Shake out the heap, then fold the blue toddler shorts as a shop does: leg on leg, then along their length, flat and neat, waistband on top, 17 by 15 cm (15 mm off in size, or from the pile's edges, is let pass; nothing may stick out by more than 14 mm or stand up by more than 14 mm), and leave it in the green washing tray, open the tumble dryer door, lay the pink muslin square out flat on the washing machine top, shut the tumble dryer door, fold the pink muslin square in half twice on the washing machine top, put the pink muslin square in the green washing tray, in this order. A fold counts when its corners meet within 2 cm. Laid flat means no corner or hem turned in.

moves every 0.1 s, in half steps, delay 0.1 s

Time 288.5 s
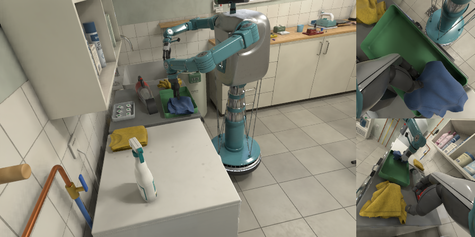C532 R465629671496598483475483405044t515518624i521576625m504576625e527580745 L482660563512569429512428432001t515468625i522452625m502453625e524593531

L494508531488500498500
L494508531488500498500
L496510531490500499500
L496512529492500499500
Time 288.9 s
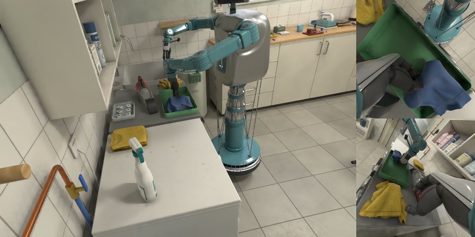C532 R465629671496598483475483405044t515518624i521576625m504576625e527580745 L481662570513563423511422438001t515468625i522452625m502453625e520595541

L495516525492502499500
L495520523494502499500
L497520521496500501500e494504531
L498520516496500501500
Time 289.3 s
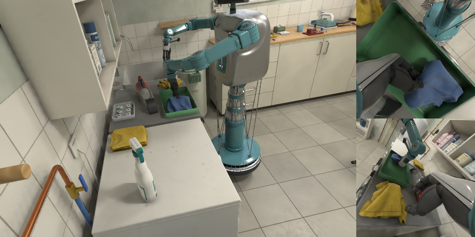C532 R465629671496598483475483405044t515518624i521576625m504576625e527580745 L480665574514559420510419442001t515468625i522452625m502453625e519596548

L499516510
L499512506498500500500
hold
L500502500
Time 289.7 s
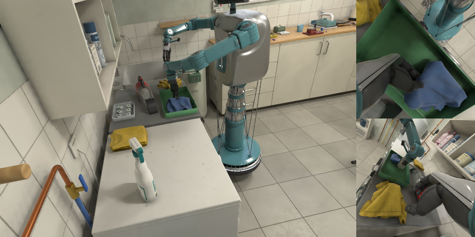C532 R465629671496598483475483405044t515518624i521576625m504576625e527580745 L480668576513558419510418443001t515469625i522452625m502453625e518597552

hold
hold
hold
L500502502
L500504502502500500500
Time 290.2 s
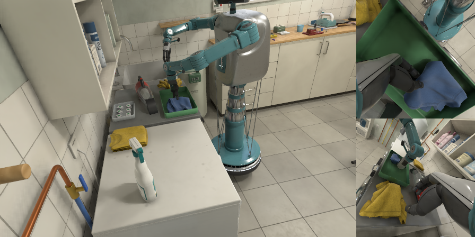C532 R465629671496598483475483405044t515518624i521576625m504576625e527580745 L480668576513558419510418443001t515469625i522452625m502453625e518597551

L499508504
L499510504504500499500
L499512506504500499500
L499510504504500499500
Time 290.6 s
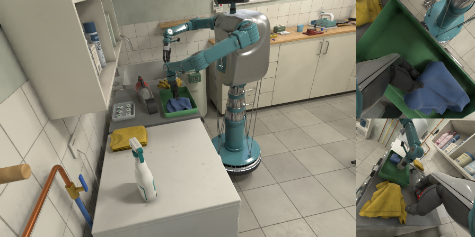C532 R465629671496598483475483405044t515518624i521576625m504576625e527580745 L480670577514560421510420441001t515469625i522452625m502453625e519598552

L501508504504500499500
L501506504
L500504502
hold
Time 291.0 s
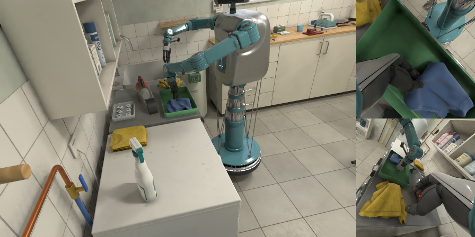C532 R465629671496598483475483405044t515518624i521576625m504576625e527580745 L480671578514561422510421440001t515469625i522452625m502453625e519599552

hold
Lt504465485
Lt503474490i498512494m502504497
Lt501492497i499494499m501489500
Lt500506499i500482501m501480501
Lt500509500i499480500m501484500
Lt500511500i499481499m500481501
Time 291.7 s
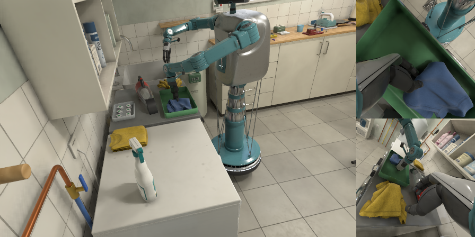C532 R465629671496598483475483405044t515518624i521576625m504576625e527580745 L480671577514561422510421440010t515469624i521441625m504445623e519599552

L502506502502500500500t500506500i500492499m501482502
Lt500501500i500494501m501479503
L502510500i501495502m501478504
Li500495502m501478505
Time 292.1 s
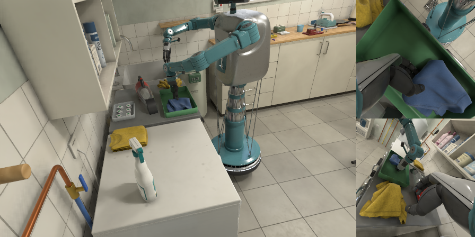C532 R465629671496598483475483405044t515518624i521576625m504576625e527580745 L479670578513562423511422439025t515476624i521432624m505440621e519598551

Lm501477504
Li500496501m500476505
Lm500475505
Lm500474505
Lm499473505
Lm499471505
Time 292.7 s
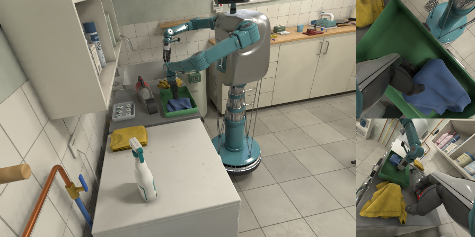C532 R465629671496598483475483405044t515518624i521576625m504576625e527580745 L479670577513562423511422439028t515476624i521430626m505436623e519598551

Lm499470505
Lm498469505
Lm498469504
Li501498500m498469504
Lm498468503
Li501499500m498467503
L502514502
L502508502m498467503
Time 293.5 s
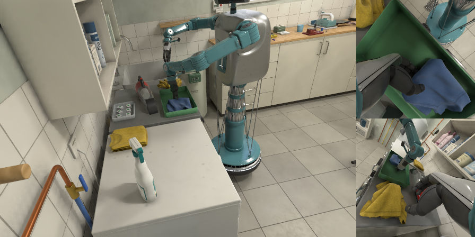C532 R465629671495598483475483405044t515518624i521576625m504576625e527580745 L479669577513562423511422439029t515476624i522429626m504434625e519598551

L502504502i499502500m498467502
L502502502
L501502506
L500506514m500477500
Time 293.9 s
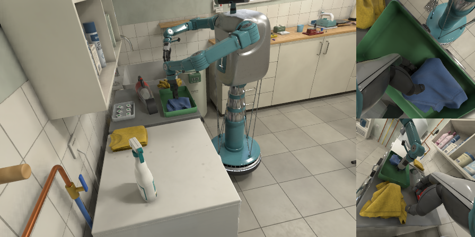C532 R465629671496598483475483405044t515518624i521576625m504576625e527580745 L479667578513562423511422439034t515476624i521430626m503423627e519597550

L499508522m500482500
L498508531m501485500
L497504535m501488500
L497498537m501490500
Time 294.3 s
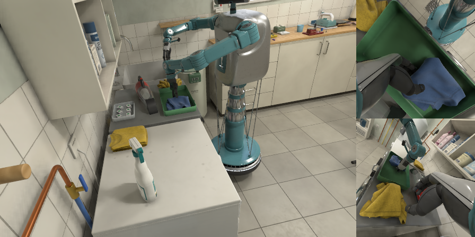C532 R465629671496598483475483405044t515518624i521576625m504576625e527580745 L479667582513562423511422439036t515476624i521430626m503420628e518597556

L498496529m500493500
Lm500497500
Lm500502500
Lm500505500
